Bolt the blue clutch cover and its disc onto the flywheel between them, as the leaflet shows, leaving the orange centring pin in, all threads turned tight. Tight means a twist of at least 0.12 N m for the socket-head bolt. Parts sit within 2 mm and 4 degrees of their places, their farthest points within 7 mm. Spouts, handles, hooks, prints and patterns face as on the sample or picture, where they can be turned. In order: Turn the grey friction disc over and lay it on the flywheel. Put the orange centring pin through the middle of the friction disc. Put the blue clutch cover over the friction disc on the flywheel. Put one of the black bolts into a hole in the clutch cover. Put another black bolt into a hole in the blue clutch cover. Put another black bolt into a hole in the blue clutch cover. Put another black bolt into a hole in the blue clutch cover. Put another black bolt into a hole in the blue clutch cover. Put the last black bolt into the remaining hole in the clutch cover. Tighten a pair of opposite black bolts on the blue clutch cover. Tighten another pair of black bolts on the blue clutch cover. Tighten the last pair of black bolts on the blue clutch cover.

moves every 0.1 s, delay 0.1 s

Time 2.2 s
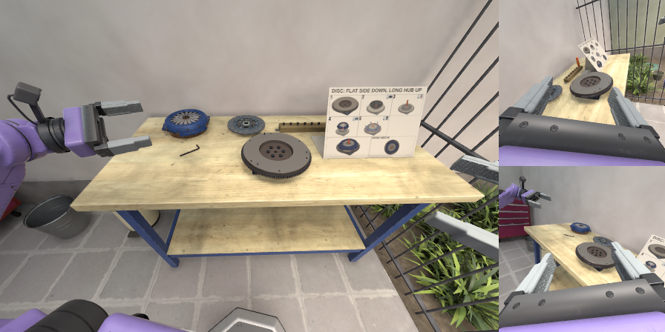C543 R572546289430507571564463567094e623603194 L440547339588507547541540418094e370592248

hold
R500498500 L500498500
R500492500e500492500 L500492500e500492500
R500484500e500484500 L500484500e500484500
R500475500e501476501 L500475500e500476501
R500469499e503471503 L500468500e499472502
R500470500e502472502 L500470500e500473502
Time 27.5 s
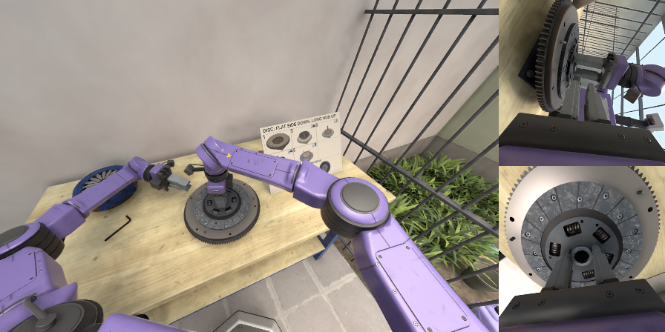C543 R476624338499600500497500600035e548566294 L446615348594510469510400497014e382592284

L498494514510498506500
R500501500 L496493521514496508500
R501499500 L496491526517496510537e504497507
R501496500 L495492529518495511500
R501491500 L495493530518495511500
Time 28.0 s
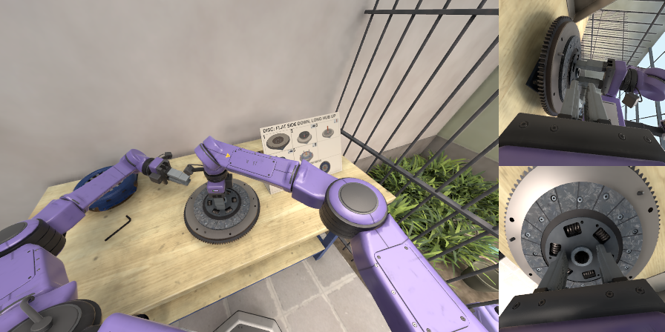C543 R476624338500600500497500600049e547566293 L445613354594522474518403483014e383591286

R500485500 L494494531519495511500
R504482500500502502500 L494495532519495511500
R512484499502506505500 L494495532519495511500
R523488500504510508500 L494496532518495511500
R534489500505514512500 L494497532519496511500
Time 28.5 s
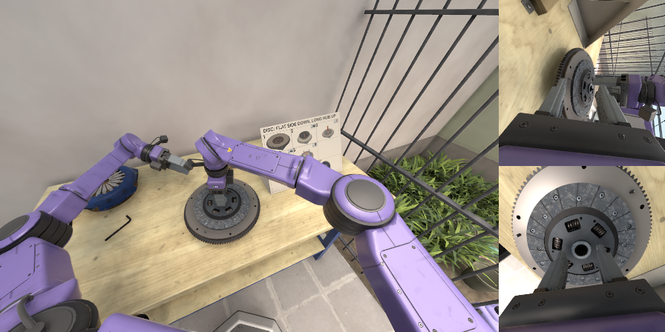C543 R478619338498600501500499600049e550563294 L442611368590542489535415460051e385589290

R541487500506516514500 L494498533519496511500
R545486500507517516500 L494498533519495511500
R546485500507518516500 L493498533519495511500
R546486501507518516500 L492498533519495511500
R545485501506518515500 L493498533519495511500
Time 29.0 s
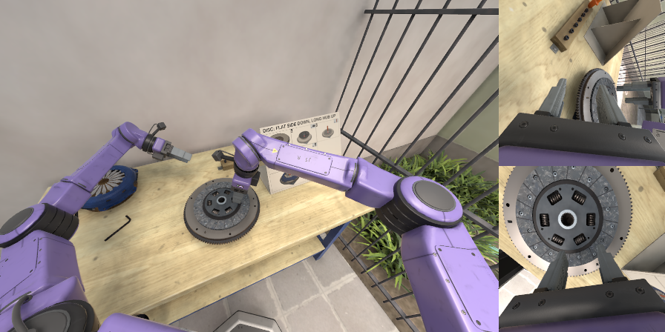C543 R494613339480597513523492597049e579566293 L439610381582556508550436442051e387587294

R545485501506518515500 L493499533518495511500
R546485501506518515500 L492499533518495511500
R546485502507518515500 L492500533519495511500
R547485502507518515500e549520464 L493499533519495511500
R547485502507518515500 L492499534519495511500
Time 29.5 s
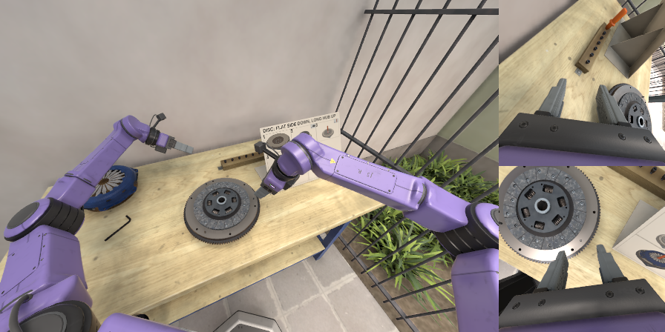C543 R513607339464588530550491586049e605572282 L436610396571564530562462432051e390585296

R546485502507518515500 L492499533519495511500
R544486502506517515500 L493500531518495511500e506506506
R539487502506515513500 L493500527516496509500
R532489501505513511500 L494500522513496507500
R523492501504509508500 L496500516509497505500
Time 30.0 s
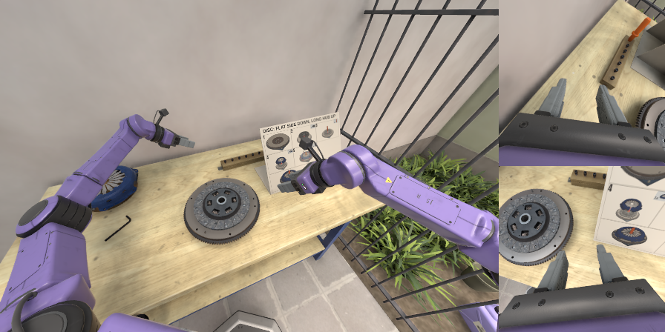C543 R532601340456576548572497570049e622579265 L433609409559563551571491430051e392587299

L498500509
hold
R501500500500501500500
R500500500
hold
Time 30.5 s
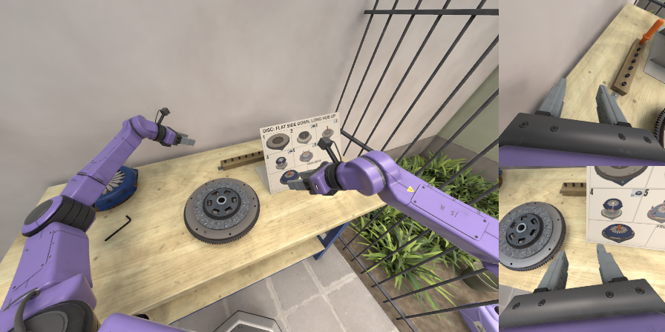C543 R538599341455571555577500564049e625581259 L432609413554562557573500431051e393587299

hold
hold
L500500500
R500500501 L499501501
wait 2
R500500500
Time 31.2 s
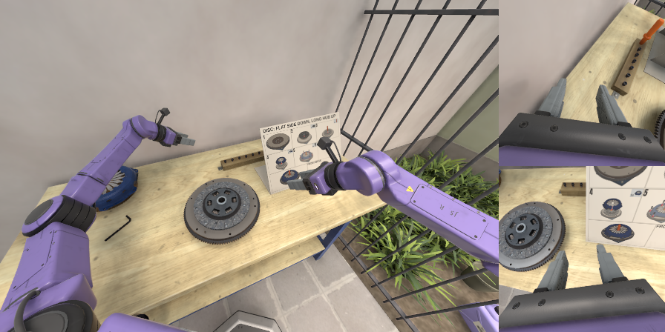C543 R538599341455571555577500563049e625580259 L432610414554562557573500431051e393587299

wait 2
B500500497
B500500487
B500500470
R502500499 L503499500 B500500454
L504499500 B500500442
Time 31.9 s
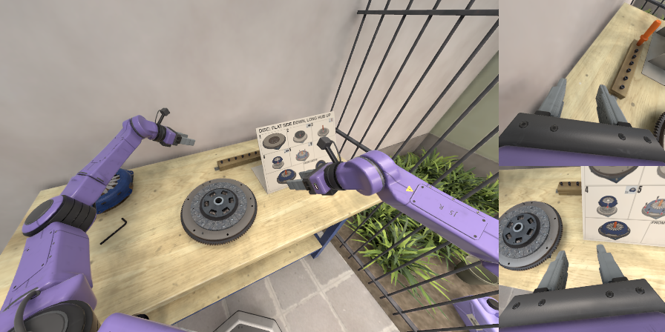C543 R538599341456571555577500563049e626580259 L432610414555561557573499431051e394587299

R503500499 L504499500 B500500434
B500500430
L501500500 B500500431
B500500435
B500500443
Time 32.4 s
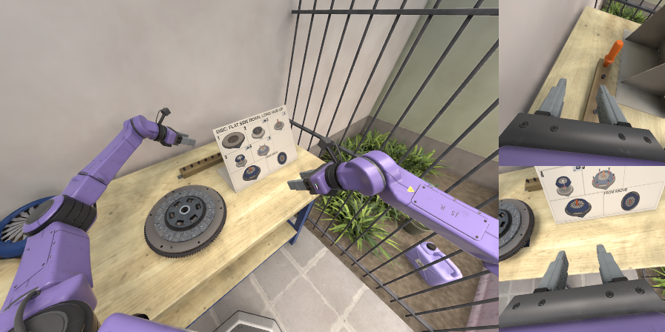C543 R538599341455571555577500563049e626580259 L432610414554562557573500431051e393587300

B500500455
R499500500 L498499499 B500500470
L497500499 B500500486
R497500500 L496500499
hold
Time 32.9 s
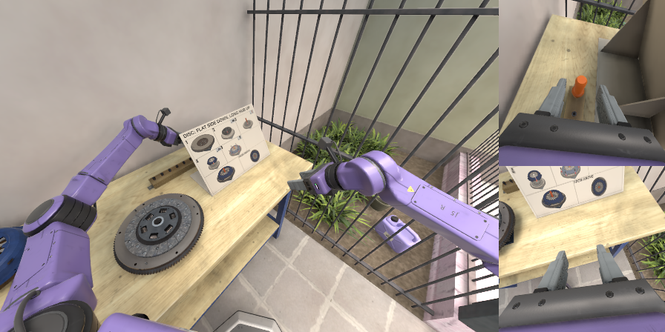C543 R538599341455571555577500563049e625580259 L432610414554562557573500431051e393587300

hold
hold
hold
L503506503500500500488
L506513506
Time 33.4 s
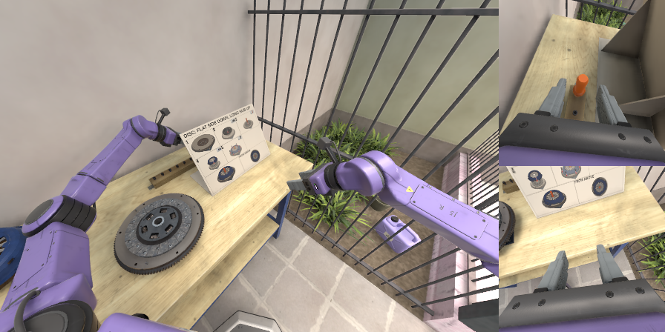C543 R538599341455571555577500563049e625580259 L432610414554562557573500431051e393587299

L510520509
L513522511500501500500
L512520511
L511516510
L510512509
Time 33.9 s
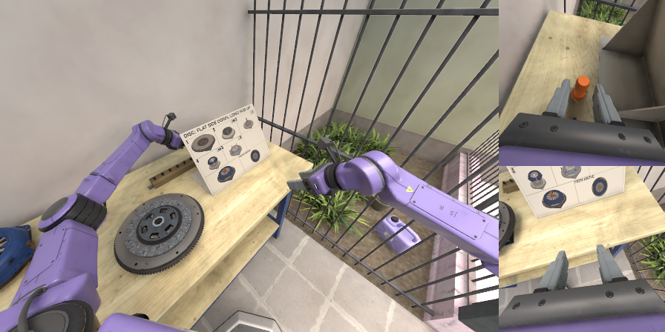C543 R538599341455571555577500563049e625580259 L435617417555562556572499431039e398590303

L509510509
L506507506
hold
L501501501
hold
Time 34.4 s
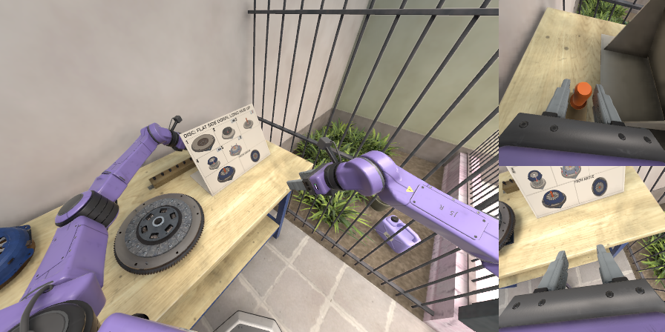C543 R538599341455571555577500563049e625580259 L439621420555562556572499430039e402591305

L500500500500500500460
hold
hold
hold
hold
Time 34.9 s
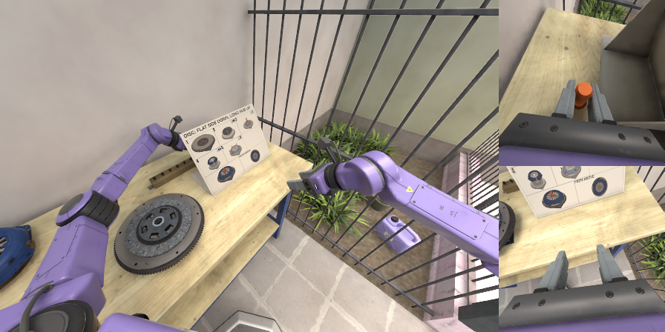C543 R538599341455571555577500563049e625580259 L439621420555562556572499431024e403591306

hold
L500494500
L500484500
L496474498
L489469494500501500500
L481466485500502500500
L474464473500504500500
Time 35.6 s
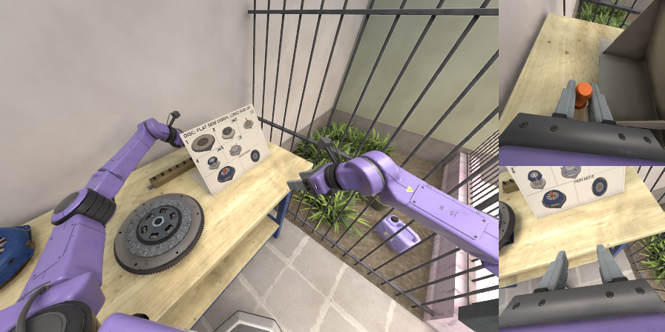C543 R538599341455571555577500563049e625580259 L437614420555562556572500430024e401588305

L472464461500505500500
L474467450500505500500
L478473443500505500500
L482478438500505500500
L486484435499505500500
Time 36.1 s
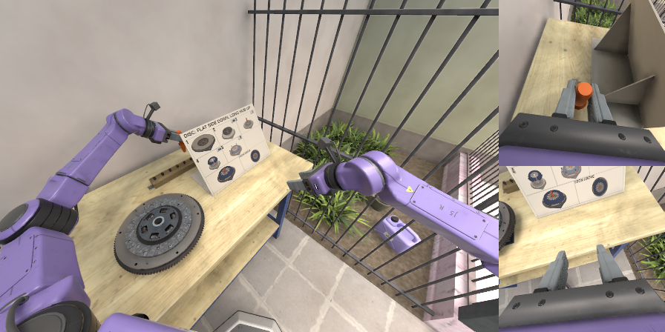C543 R538599341455571555577500563049e626580259 L427600404558561554568500427024e386583293

L490488433499505500500
L493492432499506500500
L495495431499506499500
L498498431499506499500
L500500431499505499500
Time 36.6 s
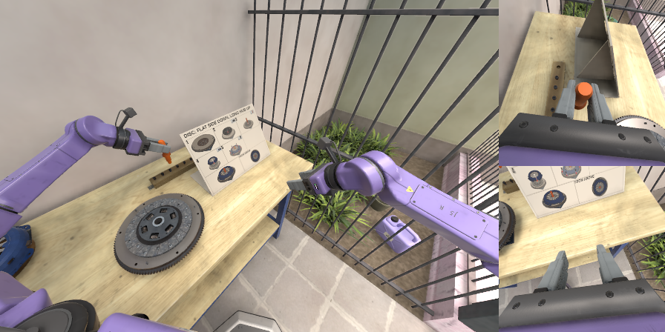C543 R538599341455571555577500563049e625580259 L422595376561562550563501422024e372575268

L503502431499505500500
L505504431500505500500
L508507432500506500500e504482437
L510510433500505500500e509486438
L513512435499505499500e513488442
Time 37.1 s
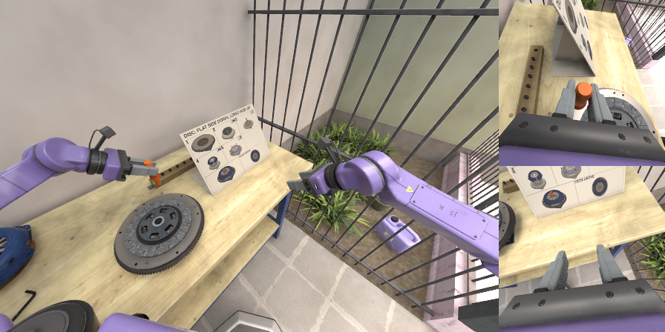C543 R538599341455571555577500563049e625580259 L423596348564561546558501418024e369566240

L516514440499505499500
L517513448499505500500
L516512459499504500500
L512510472
L507506485
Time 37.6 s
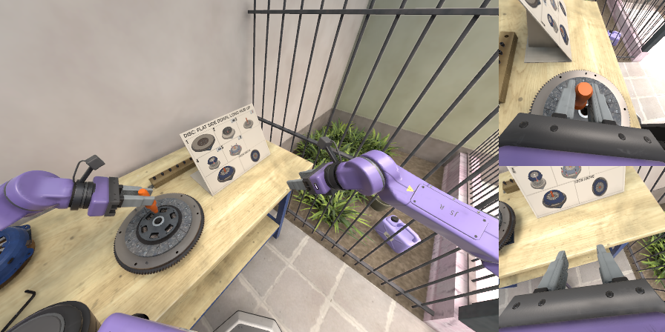C543 R538599341455571555577500563049e625580259 L429601324567562542553500415024e375563219

L503503494500501500500
hold
hold
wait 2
L499501500
L499502499
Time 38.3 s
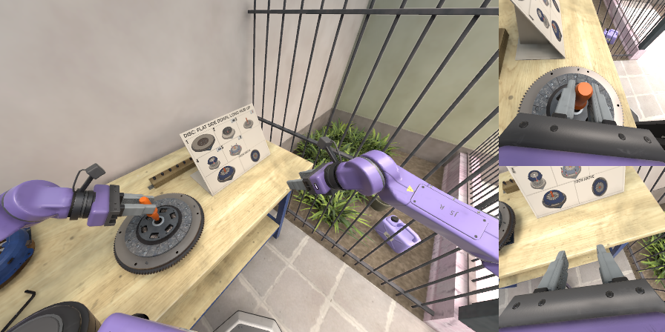C543 R538599341455571555577500563049e625580259 L431602320568562541552500414024e376563216

L498504499
L499505499
L500507500
L500507500
L500507500e500497501
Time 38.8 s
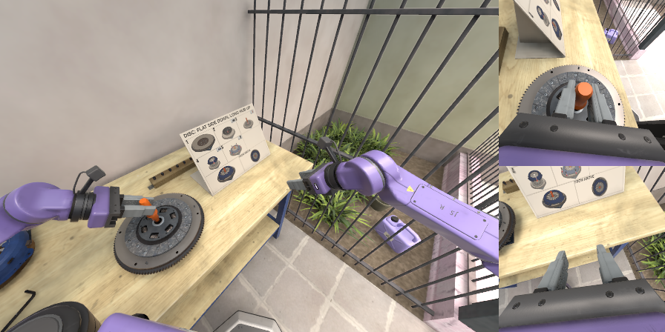C543 R538599341455571555577500563049e625580259 L430604320568562541552500414024e376563215

L500507500
L500507499
L500508499
L500507500
L500507500
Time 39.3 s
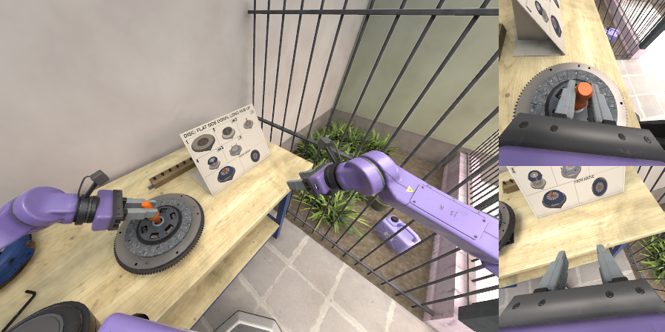C543 R538599341455571555577500563049e625580259 L430608320568562541552500414024e376563216

L500507500
L499508501
L499508501
L499508501
L499507501
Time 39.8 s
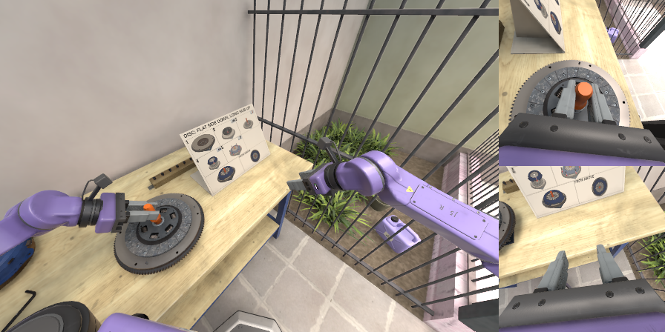C543 R538599341455571555577500563049e625580259 L431611320568562540552500414024e376564216

L499507500
L499507500
L499508500
L500507500
L499507500
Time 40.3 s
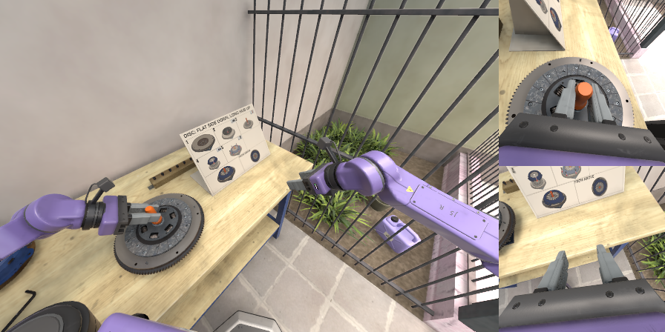C543 R538599341455571555577500563049e625580259 L430614320568561540551499414024e376564217

hold
hold
hold
L500500500500500501528
Le500497500
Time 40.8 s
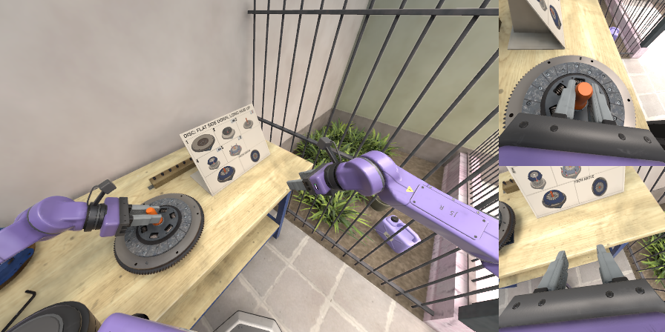C543 R538599341455571555577500563049e625580259 L430615320568561540552500414024e375564217

L500498499500500500500
L498496498
L493488495
L488478493e508495486
L484464491
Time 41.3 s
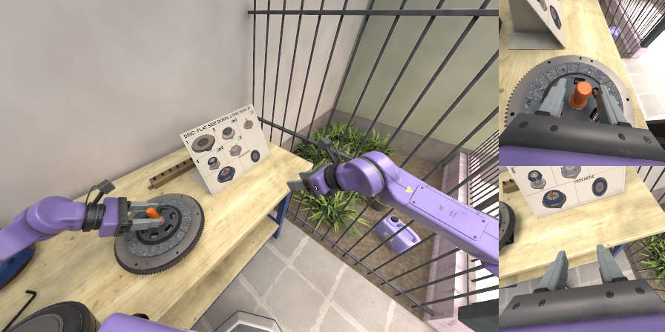C543 R538600341455571555577500563049e625581259 L430614319568562540552500414052e376564216

L483452489
L485447490e509498485
L489451493e506497490
L494466496
hold
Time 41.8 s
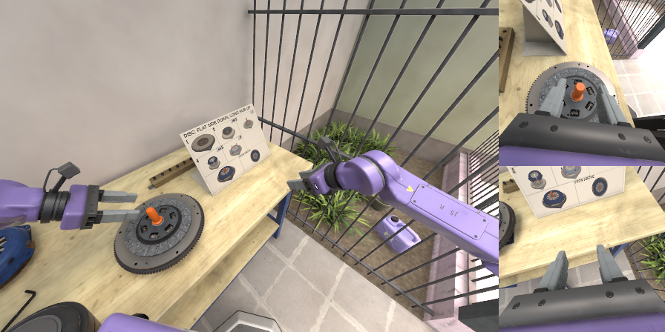C543 R538599341455571555577500563049e625580259 L423596315567562541552500414052e380562209

hold
hold
hold
L500500500
B495500500
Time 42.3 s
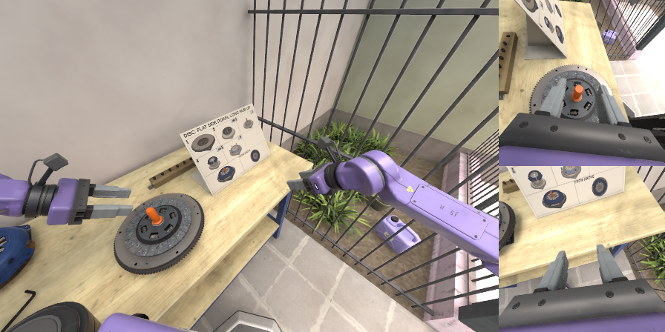C543 R538599341455571555577500563049e625580259 L422591315568562540552500414052e380562209

B486500500
B476500500
B466500501
B457500501
B450500501
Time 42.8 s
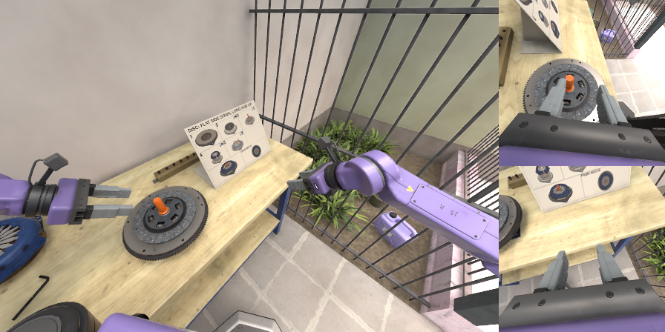C543 R538599341455571555577500563049e626580261 L422591315568562540552499414052e381562211

B444500501
B438500501
B434500501
B432500501
B431500501
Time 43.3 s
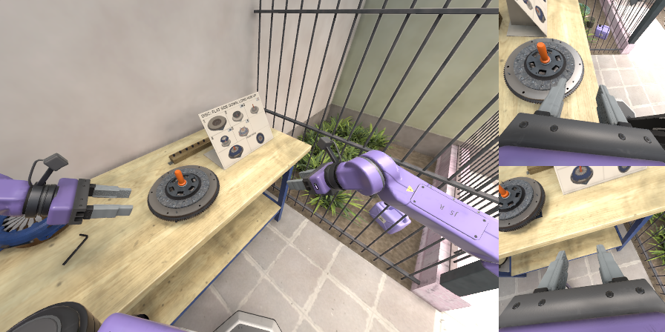C543 R538599341455571555577500563049e626580263 L422591315568561540552500414052e381562213

B432500501
B434500501
B438500501
B443500501
B449500501
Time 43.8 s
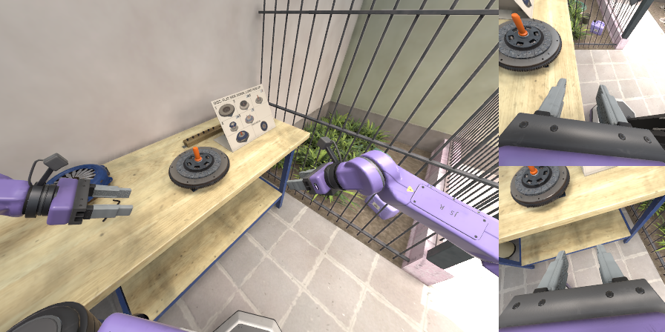C543 R538599341455571555577500563049e626580263 L422591315568561541552500414052e381562212

B456500501
B465500501
B475500500
B485500500
B494500501
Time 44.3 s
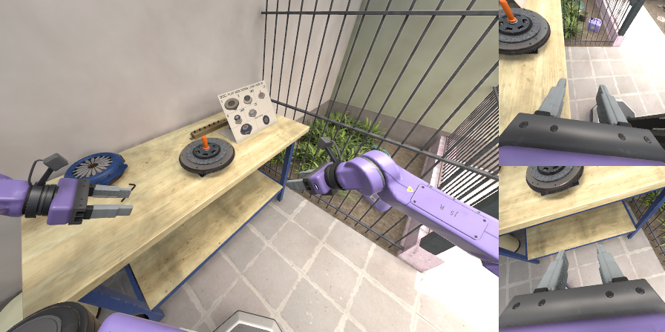C543 R538599341455571555577499563049e626580261 L422591315568561541552500414052e381562211

B499500506
B501500514
B501500525
B500500535
R498499499 L498500498 B500500544
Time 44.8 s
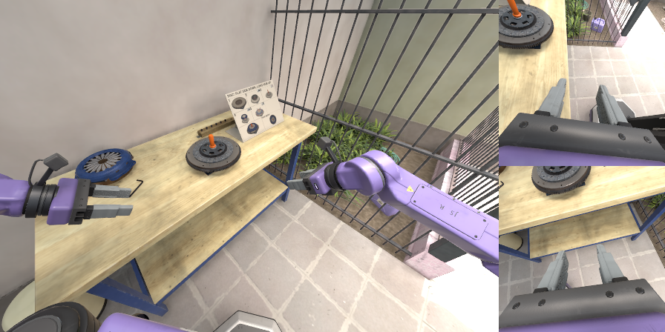C543 R538599341455571555577500563049e626580257 L422591315568562540552500414052e380562210

R498500500 B500500552
B500500559
B500500566
B500500571
B500500576
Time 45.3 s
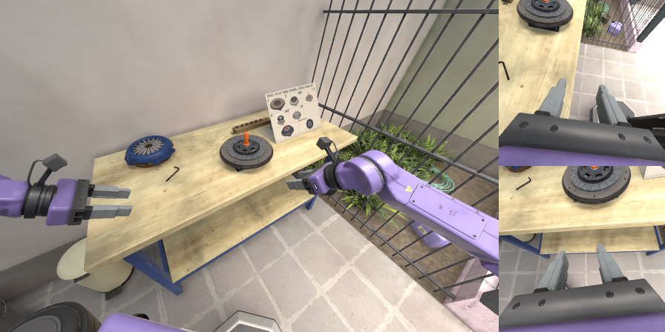C543 R537599341455571555577500563049e626580256 L422591314568562540552500414052e380562212

B500500578
B500500580
B500500581
B500500581
R499499500 B500500579
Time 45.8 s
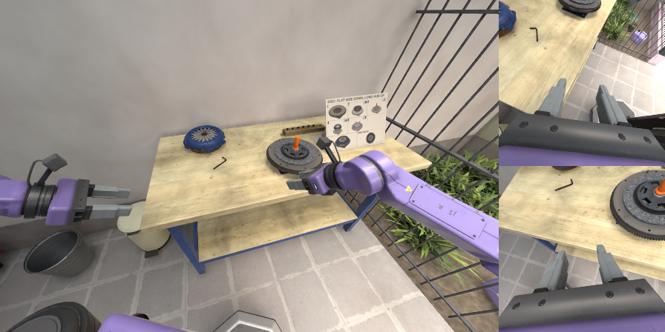C543 R537599341455571555577500563049e626580255 L422591315568561540552500414052e380562212

B500500576
R500500500 B500500571
B500500566
B500500559
B500500552
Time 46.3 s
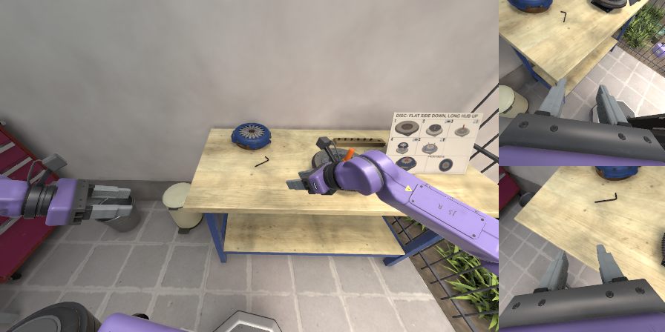C543 R537599341455571555577500563049e626580257 L422591315568561540552500414052e380562211

B500500543
R501500499 B500500534
B500500525
R502500500 B500500515
R502500500 L502499501
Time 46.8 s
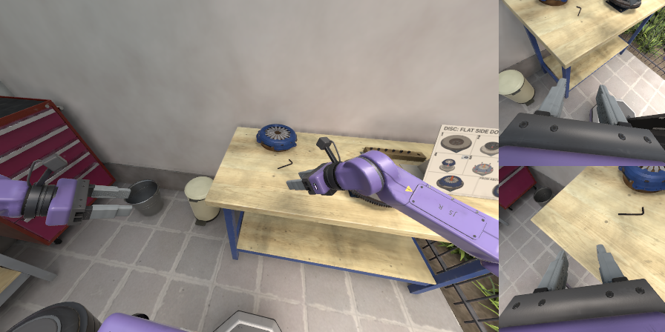C543 R537599341455571555577500563049e626580259 L422591315568561541552500414052e381562209

hold
hold
L500500500
hold
hold
hold
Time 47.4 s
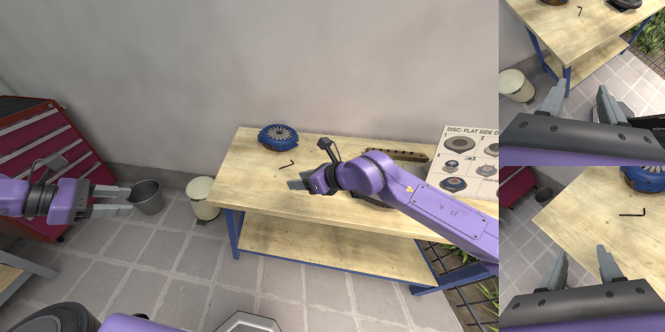C543 R538599341455571555577500563049e625580259 L422591315568561540552500414052e380562209

hold
B503500500
B512500500
B525500500
B537500500
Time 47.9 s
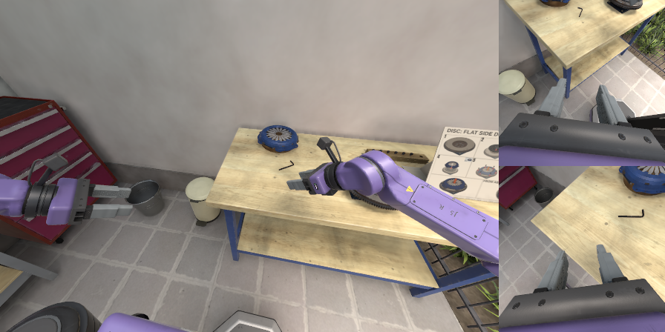C542 R538599341455571555577499563049e625581259 L422591315568561541552500414052e380562209

B547500501
B555500501
B561500501
B564500500
B565500500
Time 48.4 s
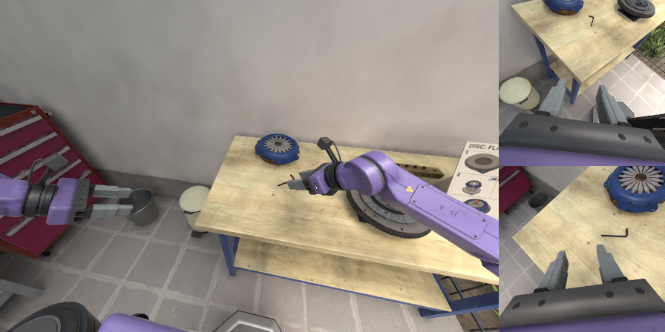C543 R538599341455571555577500563049e625580256 L422591315568561541552500414052e380562206

B563500500
B559500501
B553500501
B545500500
B534500500
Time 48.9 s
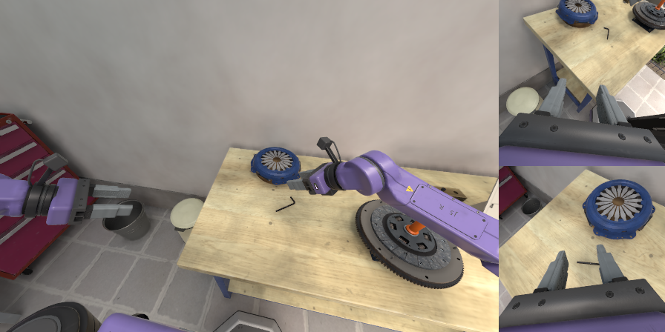C543 R538599341455571555577500563049e625580256 L422591315568562540552499414052e380562206

B523500500
B511500500
hold
hold
hold
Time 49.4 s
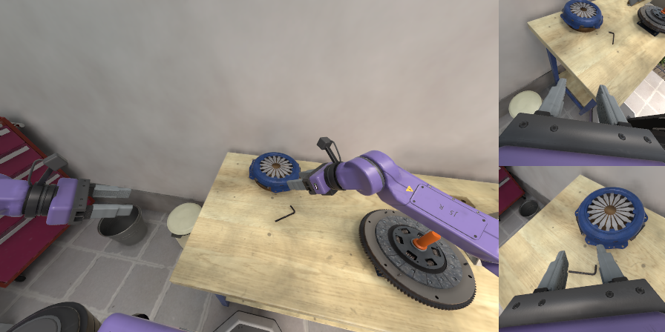C543 R538599341455571555577500563049e625580259 L422591315568562540552500414052e380562209

hold
hold
hold
hold
R504503505500497499500 L509503508500502501500
